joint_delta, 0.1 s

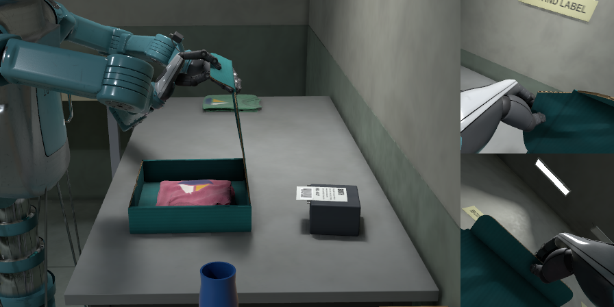R joints 90 15 -120 113 -46 -115 106, 518 -32 343, 100 1 -7, 7 0 100, 0, tips 17 48 121, 22 60 123, 6 59 124. L joints 55 55 -61 123 14 -54 132, 560 157 253, 49 -72 -49, -83 -56 0, 0, tips 15 -42 123, 22 -51 125, 5 -57 125. Torso joints 331. Base. Camera 533 -1470 681, 1 94 -35, 100 -2 -1

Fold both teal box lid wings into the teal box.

R470495496468451496495500t504517491i498483492m499480488 L502499500501504494500500t516468482i498518491m501522485 B500500500
